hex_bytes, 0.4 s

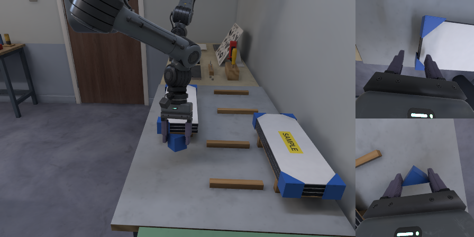R -3 460 731, -1 96 -28, -97 5 23, 66. L 7 421 1258, 0 100 -3, -12 -3 -99, 54. Base. Camera 554, 0 46 89, 100 0 0

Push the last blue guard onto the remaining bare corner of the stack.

6AF6DD7A590A84D4A06776798057FC801839B766CD800800800
